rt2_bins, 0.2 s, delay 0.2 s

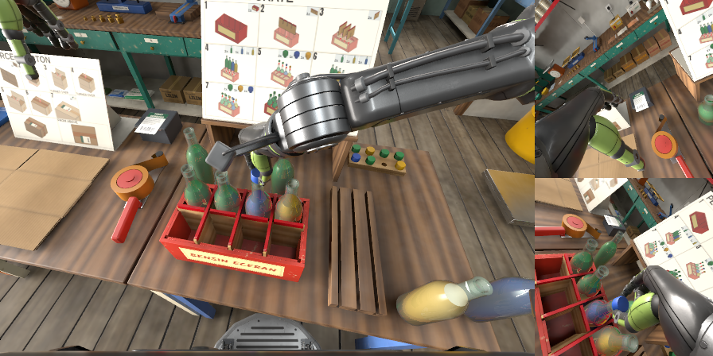R 382 22 257, 0 1 -100, 87 50 1, 13, tips 15 27 124, 15 65 125, 6 45 62, -10 43 56, -22 41 51. L 522 388 416, 0 0 -100, -100 -1 0, 96, tips 15 12 123, 21 -106 124, 4 -106 125, -13 -107 122, -28 -104 102. Base. Head 0 52. Camera 99 2 600, 62 0 -79, 0 -100 0

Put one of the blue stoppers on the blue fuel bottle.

0 128 127 129 128 128 128 206 128 124 128 128 133 128 128 128 128 128 128 128 128 128 128 128 128 128 128 128 128 0 128 128 128 128 128 128 128 128 128 128 128 128 128 128 128 128 128 128 128 128
